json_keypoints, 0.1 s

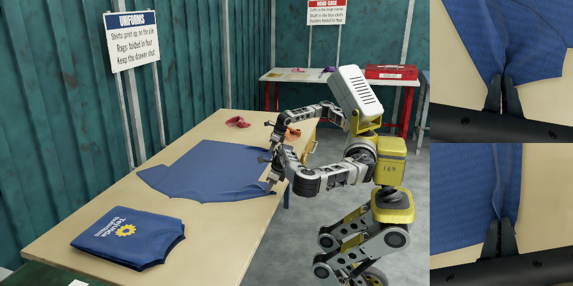R 506 -237 837, 35 -2 -94, -3 -100 1, 3. L 413 202 837, 34 -1 -94, -3 -100 0, 5. Base. Camera 90 1535 1620, 37 -85 -37, -93 -37 -5
{"right": {"points": [464.1, -234.7, 948.9, 506.5, -224.9, 836.4, 505.8, -248.1, 836.6]}, "left": {"points": [371.9, 202.9, 949.5, 412.7, 189.4, 836.8, 413.4, 214.0, 836.8]}, "base": [0.0, 0.0, 0.000]}

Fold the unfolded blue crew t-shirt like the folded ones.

{"right": {"points": [458.5, -235.9, 959.6, 496.4, -226.1, 845.7, 496.0, -247.1, 845.7]}, "left": {"points": [365.6, 204.1, 960.7, 403.3, 193.0, 846.9, 403.9, 212.9, 846.9]}}
